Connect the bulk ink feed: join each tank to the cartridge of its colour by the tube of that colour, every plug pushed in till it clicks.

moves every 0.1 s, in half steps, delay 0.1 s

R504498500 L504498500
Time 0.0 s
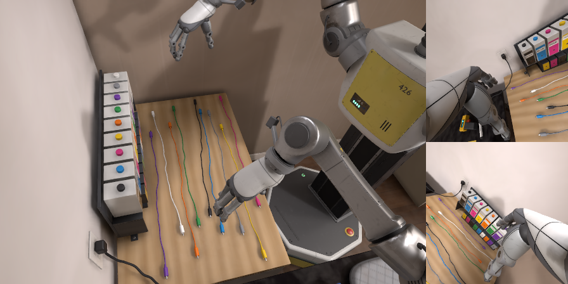C553 R490630441500600500411500454104t509490633i525612635m507613635r489613631e575554511 L522655327500600500589500546104t509510633i525388635m506387635r489387631e605627276

Li499500500m500502500
Li497500500m499521498r499511501
Li494500500m498547484r499545493
Li493500500m500557458r500563468
Lm502539455r501551444
Lm502516469r502522451
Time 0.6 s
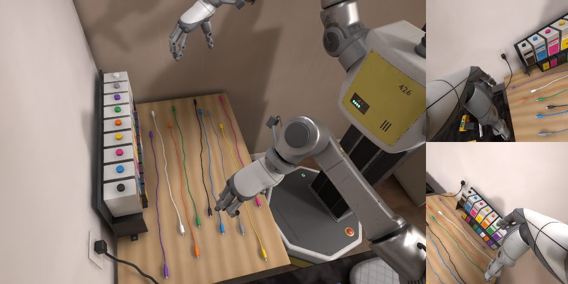C553 R490630441500600500411500454104t509490633i525612635m507613635r489613631e575554512 L522655328500600500589500546087t509510633i520388635m505426625r487421628e605627276

hold
Lm500501493
Lm500500495r500500498
Ri499500500m500498500 L502498498
Ri497500500m499479498r500489501
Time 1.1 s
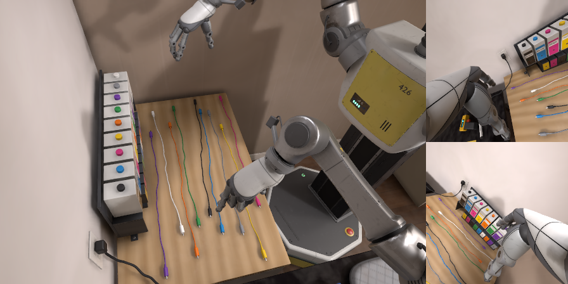C553 R490630441500600500411500454104t509490633i525612635m507613635r489613631e575554512 L522655328500600500589500546073t509510633i517389635m507453581r489457572e605627276

Ri494500500m498453484r499455493
Ri493500499m500443458r499437468
Rm501461455r500449443
Rm502484469r500478451
Rr501496479
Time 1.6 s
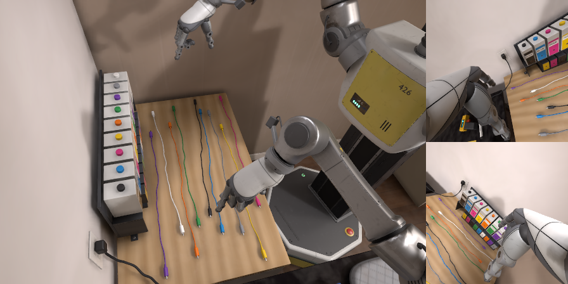C553 R490630441500600500411500454075t509490633i517612634m506550596r488547597e575554512 L522655327500600500589500546073t509510633i517389635m507453580r489457571e605627276

Rm500499493r501500494
Rm500500495r501501497
hold
hold
hold
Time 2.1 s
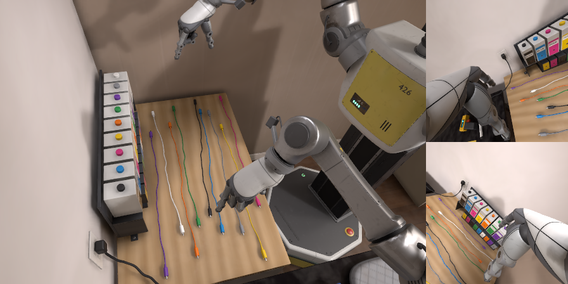C553 R490630441500600500411500454073t509490633i517612634m507547580r489544572e575554512 L522655327500600500589500546073t509510633i517389635m507453580r489457571e605627276

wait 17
B500500501
B500500509
B500500524
B500500541
B500500555
B500500565
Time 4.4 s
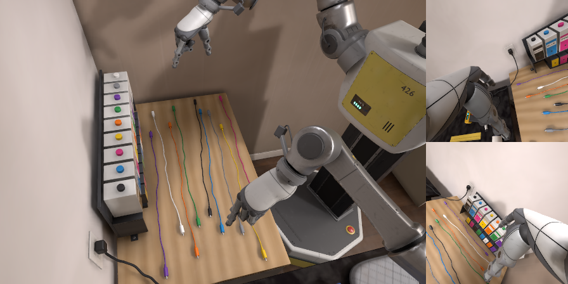C553 R489630427500600500415500447073t509490633i517612634m507547580r489544572e570554506 L530655317500600500585500553073t509510633i517389635m507453580r489457571e613627273

B500500572
B500500573
B500500569
B500500561
B500500548
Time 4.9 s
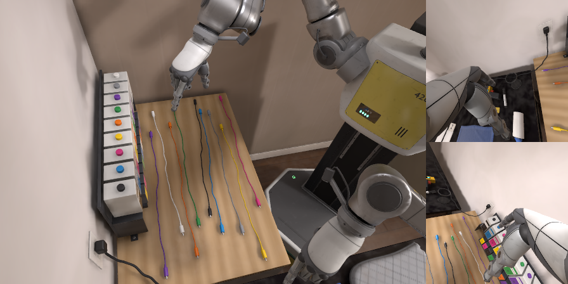C553 R490630386500600500431500428073t509490633i517612634m507547580r489544572e550554483 L557655289500600500569500572073t509510633i517389635m507453580r489457571e649627266

B500500531
B500500514
hold
hold
hold
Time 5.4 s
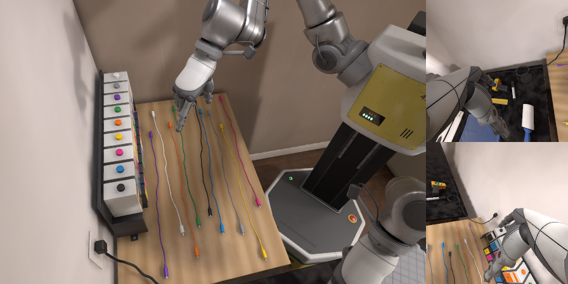C553 R493630373500600500436500423073t509490633i517612634m507547580r489544572e543554472 L567655282500600500564500577073t509510633i517389635m507453580r489457571e663627266

hold
hold
hold
hold
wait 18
R487500521497492501500t501505501i500491502e470546537
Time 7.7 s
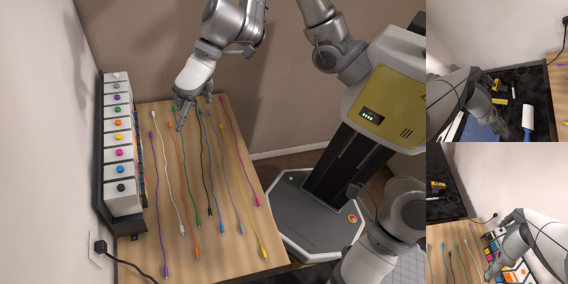C553 R493630373500600500436500423073t509490633i517612634m507547580r489544572e543554472 L567655282500600500564500577073t509510633i517389635m507453580r489457571e663627266

R470506537493484501500t501508501i499488502e450586568
R451526547488476502500t502510500i500487501e442608573
R441544538485468505500t502510500i500489500e447604556
R447562519484464507500t502510500i500490500
R455568503485466511500t502510500i500490500
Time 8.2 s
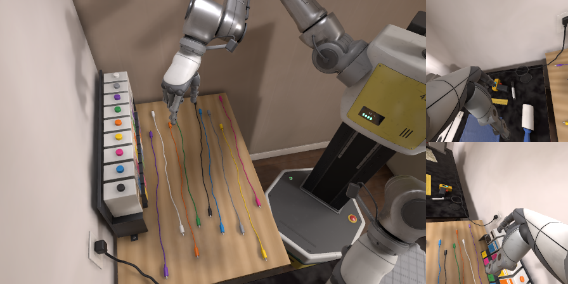C553 R484634380499600492450493414054t511502634i516596636m507547580r489544572e534573486 L567655282500600500564500577073t509510633i517389635m507453580r489457571e663627266

R463576489486468514500t502510500i500490500
R470578479482468517500t502510500i500490500
R474584468482470518500t502510500i500490500
R478584459481472520500t502509500i500489500
R488584445480474522500t501508500i500494499e465640475
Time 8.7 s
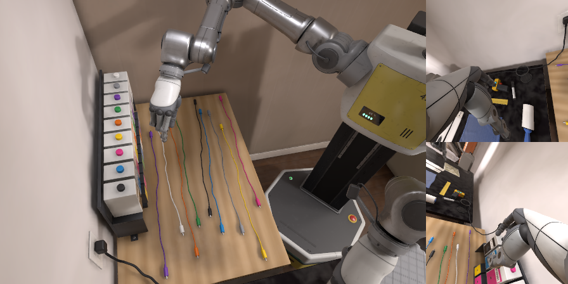C553 R473654376492597477478476405030t513517634i516580636m507547580r489544572e521604490 L567655281500600500564500577073t509510633i517389635m507453580r489457571e663627266

R493584439479476526500t501508500i500494499
R499580433480480528500t502508500i500496500
R503580430480482528500t500505499i501491499m500500499r500500499
R509576426480486528500t500499500i500501500m500501500r500499500
R514574424479490530500t500500501i499501500
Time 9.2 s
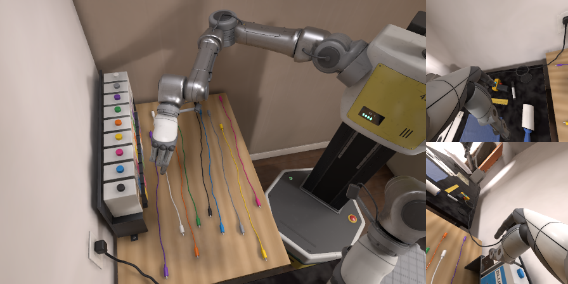C553 R470676359479588458505458409012t515530634i517570635m507547580r489544571e515637482 L567655281500600500564500577073t509510633i517389635m507453580r489457571e663627266

R521568422478494532500t500504499i500496499
R526564420477496534500t502519495i503481494m500500497r500501497
R531560420479500537500t500501500i499501500m500499500r500501500
R535554419480504537500t500507499i500497500m500499499r500500499
R540548423483510536500t498492502i498511503m500500502r500500502
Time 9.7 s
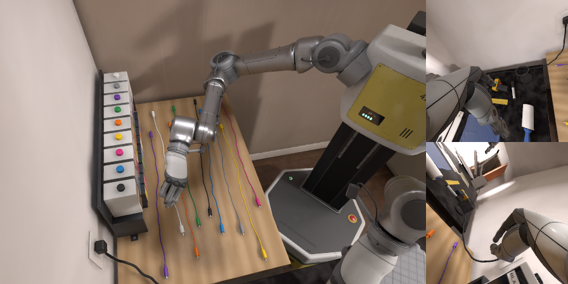C553 R474693338460571442524447419000t517539632i518559632m507547579r489544570e521671468 L567655282500600500564500577073t509510633i517389635m507453580r489457571e663627266

R545542428487514536500
R546534435493520534500r500500501
R548528440498524532500
R549524444505528526500
R548518446512532522500e649570362
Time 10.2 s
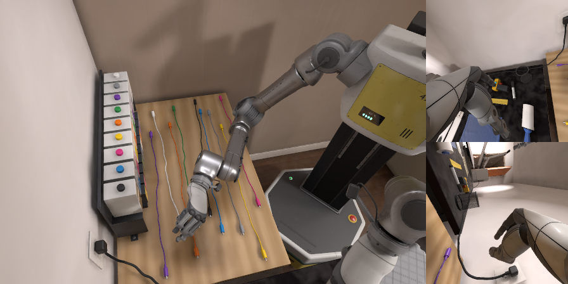C553 R483703320435550443530448420011t515532634i517569635m507547581r489544572e548705444 L567655281500600500564500577073t509510633i517389635m507453580r489457571e663627266

R548512451521532513500e633542365
R549506453526530504500e600516383
R550498458528528496500e556496406
R551490460530524491500e517486423
R554482464530522484500e486478434
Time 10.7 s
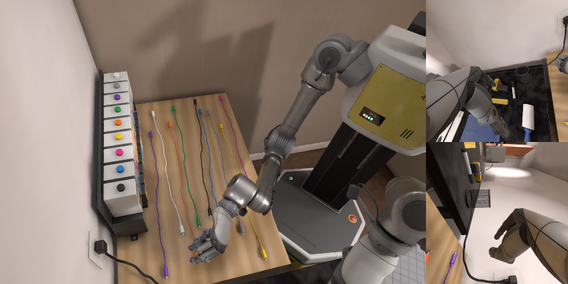C553 R495707308419551470513466407011t515531634i517570635m507547581r489544571e576715415 L567655281500600500564500577073t509510633i517389635m507453580r489457571e663627266

R558472465530518480500e464470435
R563464468529514477500e454460433
R566460471528510475500e448454431
R564458476524508478500e447452439
R552464484520506482500e449456451
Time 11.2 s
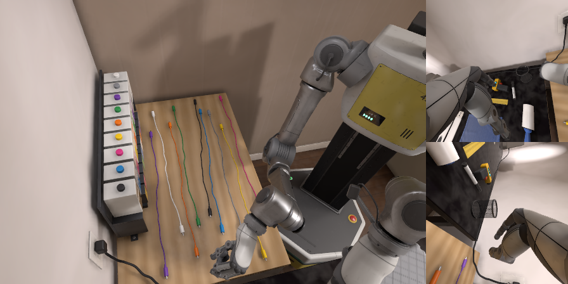C553 R510701300427568497495490401011t515531634i517570635m507547581r489544571e569707399 L567655281500600500564500577073t509510633i517389635m507453580r489457571e663627266

R531476493512502487500e467470469
Re486488488
hold
hold
R499498502500500500500
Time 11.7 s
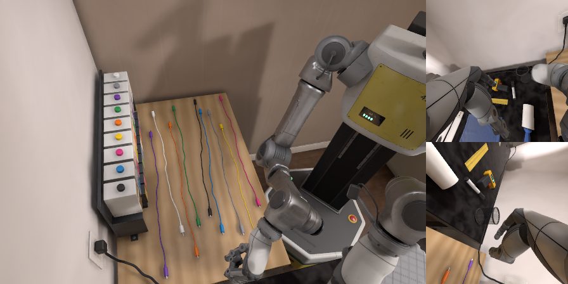C553 R518696298433574505492500400011t515531634i517570635m507547581r489544571e562701393 L567655281500600500564500577073t509510633i517389635m507453580r489457571e663627266

hold
B500500495
B501499486
R501500503 B502498474
B502497464
B502496453
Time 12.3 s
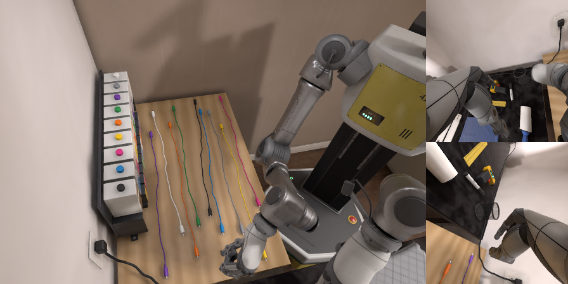C553 R513696303433574508489500401011t515531634i517570635m507547581r489544571e561701396 L562655284500600500566500575073t509510633i517389635m507453580r489457571e657627266

B503495444
B504495436
B504495429
R500498502 B504494424
B504493419
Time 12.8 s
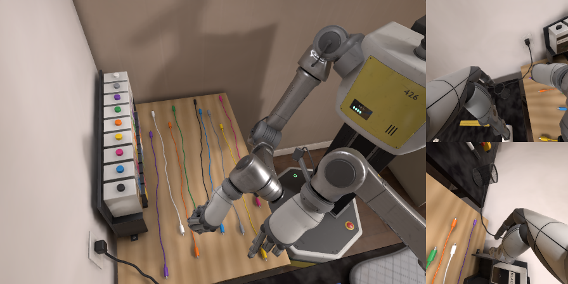C553 R491697335437574521469500405011t515531634i517570635m507547581r489544571e556701416 L535655307500600500580500560073t509510633i517389635m507453580r489457571e624627269

B505493416
B505493415
B505493415
B504493417
B504494420
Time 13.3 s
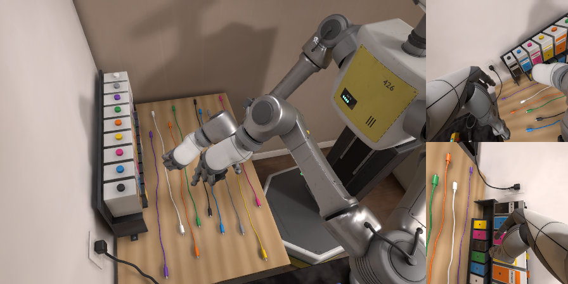C553 R471697387446574539442500418011t515531634i517570635m507547581r489544571e557701446 L505655348500600500594500534073t509510633i517389635m507453580r489457571e579627286

B504494424
B504494429
B503495437
B503496445
B502497455
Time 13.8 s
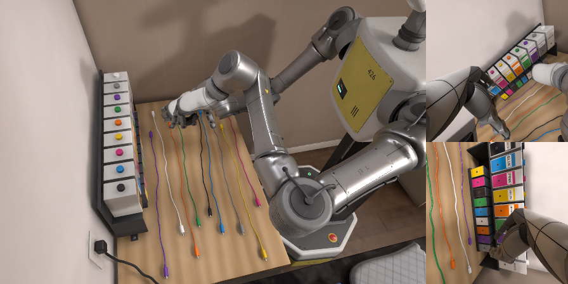C553 R467696433456574550425500434011t515531634i517570635m507547581r489544571e566701471 L490655387500600500599500510073t509510633i517389635m507453580r489457571e545627311

B502497465
B501498475
B501499486
hold
hold
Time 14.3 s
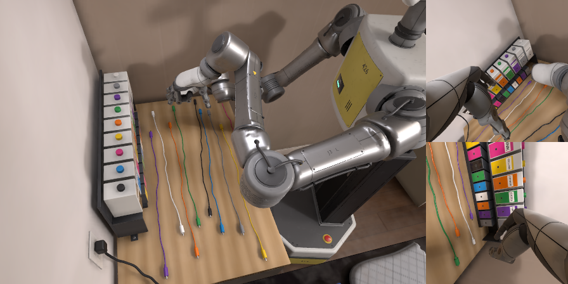C553 R469697459464575556416500445011t515531634i517570635m507547581r489544571e572701482 L486655410500600500600500497073t509510633i517389635m507453580r489457571e533627325

hold
hold
hold
E502500
E519501
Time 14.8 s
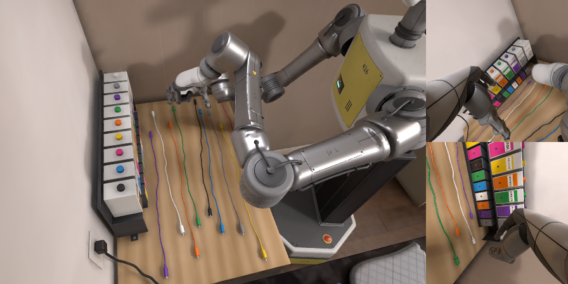C553 R469696459464574556416500445011t515531634i517570635m507547581r489544571e571701482 L486655410500600500600500497073t509510633i517389635m507453580r489457571e533627324

E549502
E583504
E610505
E619505
E608504
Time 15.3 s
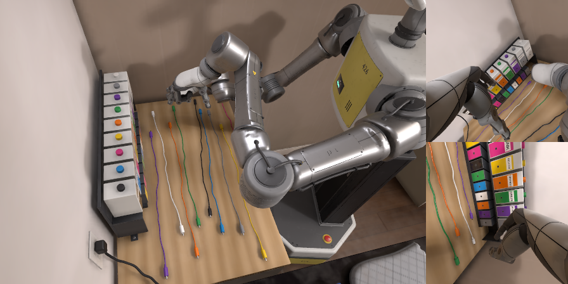C553 R469696459464574556416500445011t515531634i517570635m507547581r489544571e571701482 L486655410500600500600500497073t509510633i517389635m507453580r489457571e533627324

E578503
hold
hold
hold
hold
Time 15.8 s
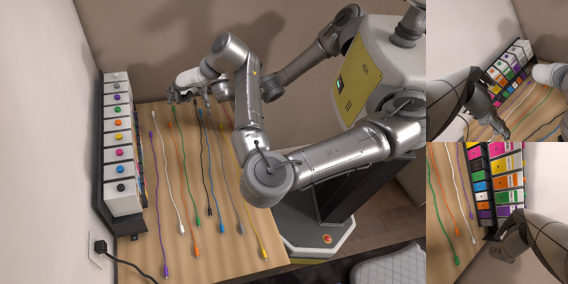C553 R469696459464574556416500445011t515531634i517570635m507547581r489544571e571701482 L486655410500600500600500497073t509510633i517389635m507453580r489457571e533627324

hold
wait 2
R502504500 L502504500
R502518500e498516500 L502518500e500520502
R502536500e498534500 L502536500e500538502
R502548502e500546500 L502548500e500550502
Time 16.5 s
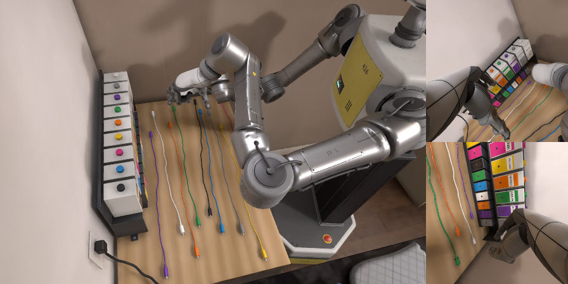C553 R469698459464574556416500445011t515531634i517570635m507547581r489544571e572702482 L486657410500600500600500497073t509510633i517389635m507453580r489457571e533628324

R502548502e500544500 L502548502e500550502
R502544500e500542500 L504544503e500546502
R502534500e496538499 L504534501e500540502
R502520500e492530499 L502520500e498530502
hold
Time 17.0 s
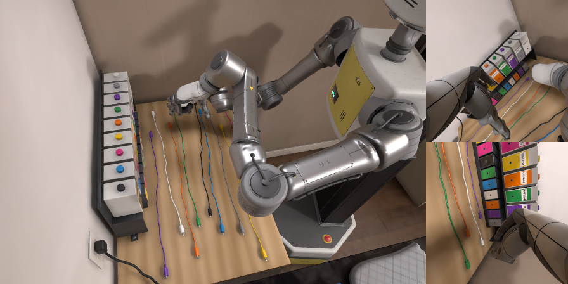C553 R469710459464574556416500445011t515531634i517570635m507547581r489544571e572714482 L486669410500600500600500497073t509510633i517389635m507453580r489457571e533640324

hold
hold
L504500501
Lt500498501i499501500
R491504493e489492505 L508500485498498500500t501494501i500504501
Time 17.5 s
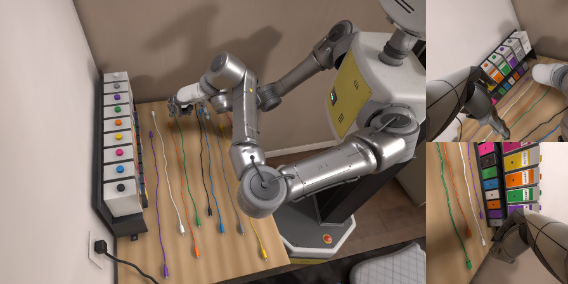C553 R469711459464574556416500445011t515531634i517570635m507547581r489544571e571716481 L486670410500600500600500497073t509510633i517389635m507453580r489457571e533641324

R477512480e476482513 L516500462496496499500t502491500i500506500
R460520466e461470517 L523500439492492499500t502490500i500507499
R451526459e451460519 L527500421488488498500t501494499i500507499
R446528456e447454515 L529504413486486500500t501495499i500507499e528470443
R443528458e446448510 L531510410484484498500t501493500i500509500e533460440
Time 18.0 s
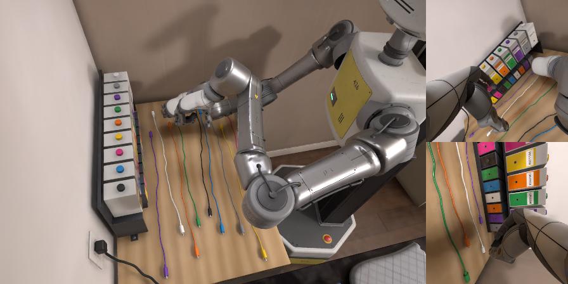C553 R462715453464574557416501446011t515531634i517570635m507547581r489544571e565710484 L490670399501600495600499502055t511498634i516401635m507453580r489457571e536640317

R449524460498498502500e449450501 L530524415482484497500t502491500i500510500e532470448
R454522465e456454496 L529542421482484497500t502490500i500510500e528476458
R469516477e471468494 L523562435482484497500t502489500i500510500e520496471
Re486484496 L517572450484486498500t502489500i500511500e512520486
L515576464488488498500t502491500i500511500e505538495
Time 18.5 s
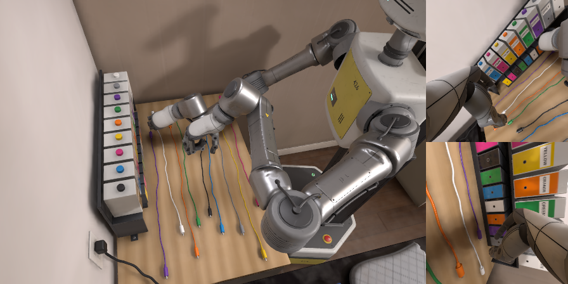C553 R450721444464574557416501446011t515531634i517570635m507547581r489544571e553699484 L496677379503599483599500514037t512487634i516414635m507453580r489457571e544633304

R502498500 L512566473490490499500t501493500i500510500e505534495
L508544483492494499500t501493500i500504500
L505520493t501492500i500504500
Lt500494499i501510498m500500499r500500499
Lt500502500i500501500m500499500r501500500
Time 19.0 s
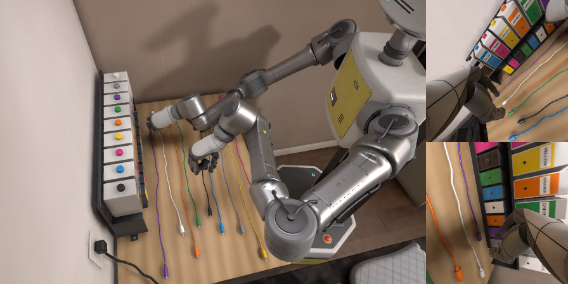C553 R449722443463574556416500445011t515531634i517570635m507547581r489544571e553699484 L499693370506597475597500523015t515472634i517428635m507453580r489457571e546640303

Lt500500501i499499501r501500500
Lt500496500i500503500r500499500
Lt502482495i503518494m500500497r499499497
R503496505 L503496505t500499500i500498500m500501500r499500500
Lr500501501
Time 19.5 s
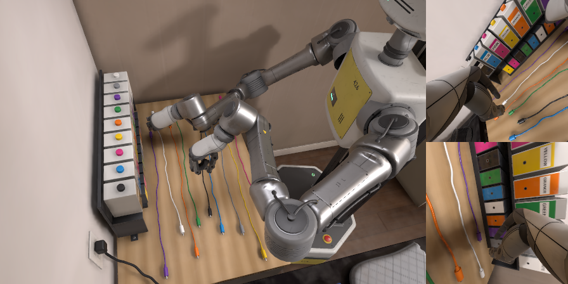C553 R449722443463574556416500445011t515531634i517570635m507547581r489544571e553699484 L499693370506596474597500523003t516465633i518439634m507452579r489456570e546640303

Li498489503m500500502
hold
hold
R490518497507506505500
R481538491517510510500
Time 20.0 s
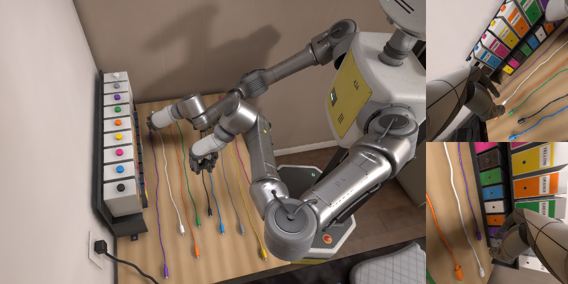C553 R449721443463574556416500445011t515531634i517570635m507547581r489544571e553699485 L499693370506596474597500523011t515469634i517430636m507453581r489457571e545640303

R476548486524514514500
R476546486524514514500
R481548489522512513500
R485546494518508513500
R490540497511504508500
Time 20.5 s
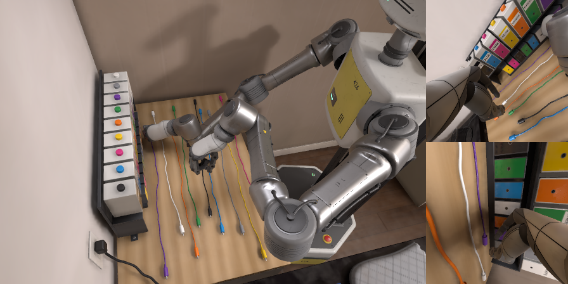C553 R443732441464559572411501455011t515531634i517570635m507547581r489544571e552696471 L499693370506596474597500523011t515469634i517430636m507453581r489457571e545640303

R496528499
R500516500
hold
hold
hold
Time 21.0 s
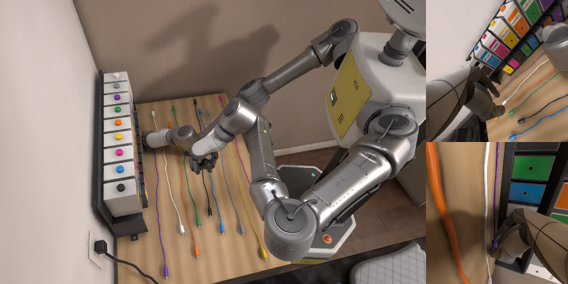C553 R442739440464554576410500457011t515531634i516570635m507547581r489544571e552695465 L499693370506596474597500523011t515469634i517430636m507453581r489457571e545640303

Rt500503500i500498500
R502500502t501504501i500497501
Ri500496500
Rt501504500i501495500
Rt501506500i501493500
L502498502
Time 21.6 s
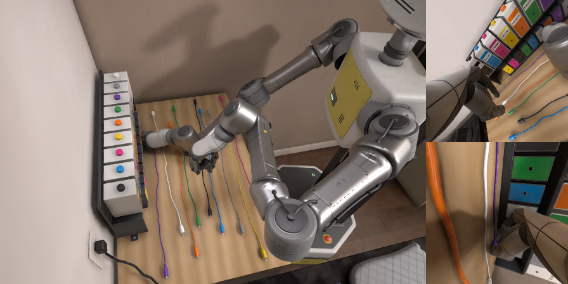C553 R441739440463555575410500456005t516535635i517566636m507547581r489544571e552695465 L499693370506597474597500523011t515469634i517430636m507453581r489457571e545640303

Rt501506500i501493500
R503498505t501511496i502488496m500500498r500500499
R507486505t502521492i504478491m500500496r500500497
R511470506t503529487i506471485r500500497
R519448507t502522491i503480491m500500497r500500497
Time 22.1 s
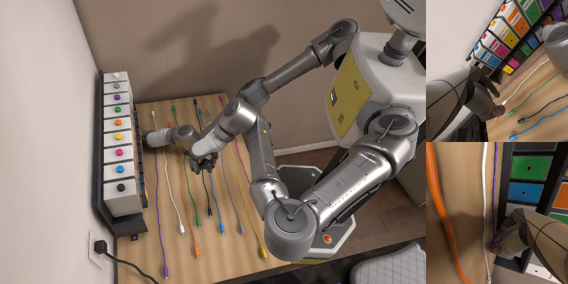C553 R442737441463555575410500456001t516537635i517562636m507547578r489544569e552696466 L499693370506596474597500523011t515469634i517430636m507453581r489457571e545640303

R529432512t501514495i502489495m500500497r500500497
R540424520498500498500t502517494i503486494m500500497r500500497e503508551
R545426523497498493500t502519493i503482493m500500497r500500497
R534446519492492485500t502522492i504479492m500500497r500501497
R518470513485486476500t502524490i504477490m500500497r500501497
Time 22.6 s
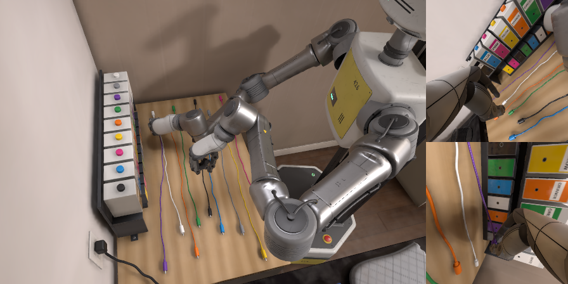C553 R449722444463557574411501455001t516538634i517562635m507548574r489544565e553699478 L499692370506597475597500523011t515469634i517430636m507453581r489457571e545640303

R509482509482482469500t503527489i504474488m500500497r500501497e488486531
R509486507480482469500t503528488i501473487m500500497e483478532
R509486509480482469500t503528488m500501497r500501498
R508488511480480469500t504528488
R508488511480480469500t504528488i503473487r500501499
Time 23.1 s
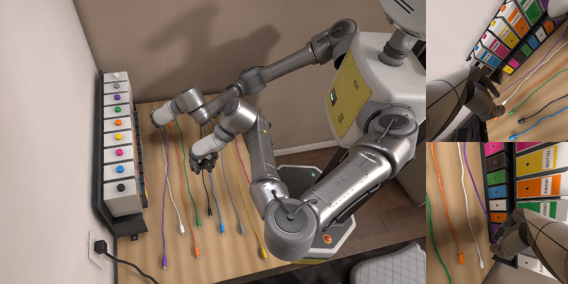C553 R453718446470576557422515440000t517539634i520562636m507548568r489546561e551696486 L499693370506596474597500523011t515469634i517430636m507453581r489457571e545640303

R509488509480480469500t504528488
R509490509482480469500t504528488
R509492509482478469500t504528488i505474488
R508492511482476469500t504528488
R508492511482476469500t504528488
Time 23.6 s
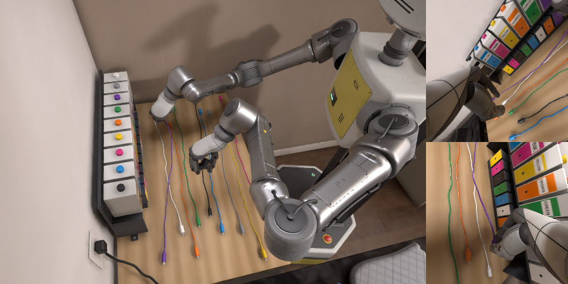C553 R455717447484590540440523423001t517538634i517562635m507549568r489546560e547690491 L499693370506596474597500523011t515469634i517430636m507453581r489457571e545640303

R511496510484476471500t504528488
R511496510486474472500t504528488
R513498510486472472500t504528488
R513500510488472474500t504528488
R509506509489470476500t504528488
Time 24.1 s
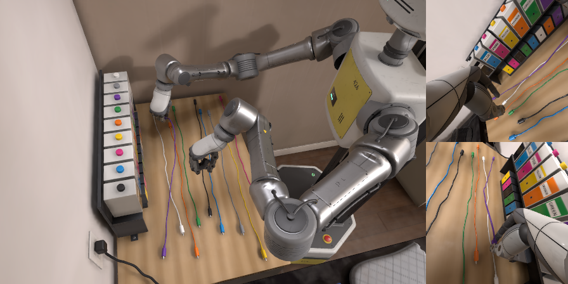C553 R458717448498596527464525410001t517538634i517562635m507549568r489546560e542682492 L499693370506596474597500523011t515469634i517430636m507453581r489457571e545640303

R501510506491466480500t504528488
R492510501494464485500t504528488
R488512496499464492500t504528488
R487508494504464501500t504528488
R489508494507464509500t504528488
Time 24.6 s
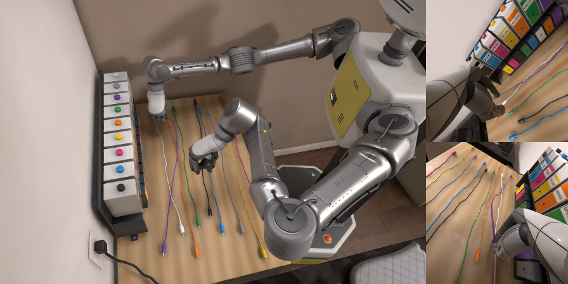C553 R457720449507597522496522403001t517538634i517562635m507549568r489546560e535668484 L499693370506596474597500523011t515469634i517430636m507453581r489457571e545640303

R493506495510468518500t504528488
R495506495511470524500t504525490i505477490
R496508497510474526500t503517494i503485494r500501500
R496508497510476526500t502513496i502488496
R498506498510478528500
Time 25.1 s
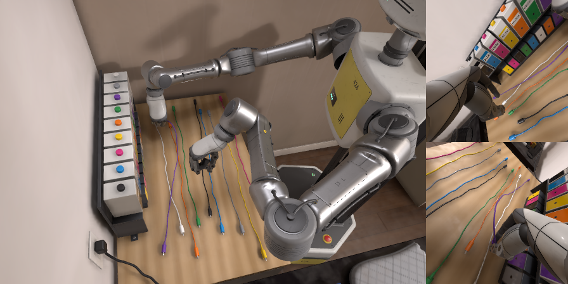C553 R453722448483594530520533408001t517538634i517563635m507549568r489547560e535668481 L499693370506596474597500523011t515469634i517430636m507453581r489457571e545640303

R499506496512480530500
R501506496512480530500
R498508498512480532500
R498506500510482532500
R498508498510482532500t502515495i502486495
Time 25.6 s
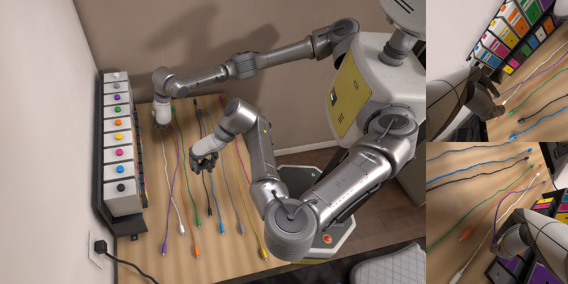C553 R450724447456584533525547415002t516538634i517563636m507549568r489547560e540678488 L499693370506597475597500523011t515469634i517430636m507453581r489457571e545640303

R498506500510482530500t502513496i502487496
R498506500510482528500
R500502500507488519500
R502502500
hold
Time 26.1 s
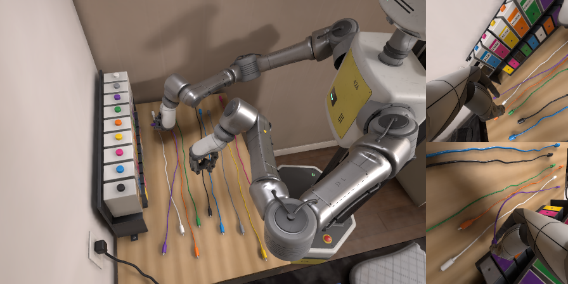C553 R449725446433567531524560424002t516538634i517563636m507549568r489547560e545685495 L499693370506596474597500523011t515469634i517430636m507453581r489457571e545640303

hold
R500500500504492513500
R498504500508486525500
R498508502510482532500t503515495i503486495
R496506501510482532500
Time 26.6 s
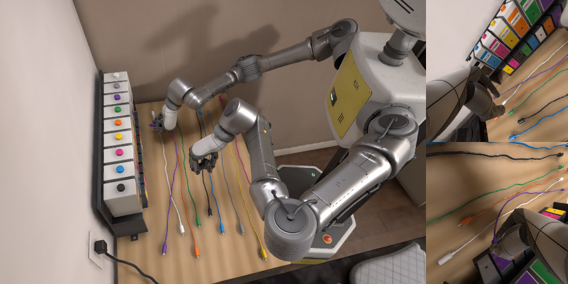C553 R448726446424558529522565427002t516538634i517563636m507549568r489547560e547688497 L499693370506596474597500523011t515469634i517430636m507453581r489457571e545640303

R496508501512480530500i502486495
R494508499512482530500t503513496i501487496
R482506495507486521500
R471504494504492513500t503515495i502486495
R477500495t503513496i502487495
